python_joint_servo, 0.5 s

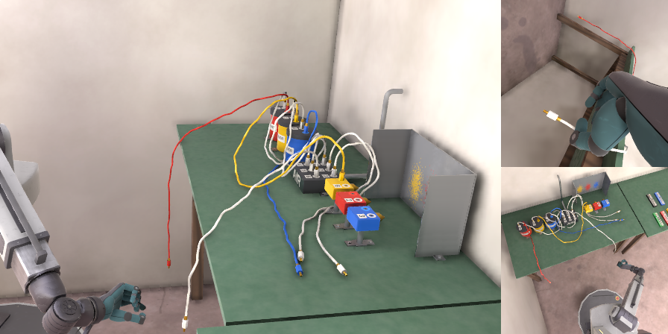R joints 39 60 62 74 -86 156, 560 -140 625, 92 27 -28, -31 95 -9, 7, tips 17 29 104, 18 67 105, 6 36 87, -8 31 78, -18 32 70. Torso joints 474. Base. Camera 928 -1283 1518, -10 92 -38, 99 13 5
arm.servo_j([0.685, 1.048, 0.062, 1.296, -1.496, 2.721])
arm.gripper.move(0.007)
arm.move_thumb(0.017, 0.029, 0.104)
arm.move_index(0.018, 0.067, 0.105)
arm.move_middle(0.006, 0.036, 0.087)
arm.move_ring(-0.008, 0.031, 0.078)
arm.move_little(-0.018, 0.032, 0.070)
torso.move(0.474)
base.move(0.000, 0.000, 0.000)

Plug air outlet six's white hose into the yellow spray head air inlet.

arm.servo_j([0.686, 1.061, 0.057, 1.294, -1.500, 2.734])
arm.move_thumb(0.018, 0.029, 0.104)
arm.move_index(0.018, 0.067, 0.104)
arm.move_little(-0.017, 0.032, 0.071)
torso.move(0.447)
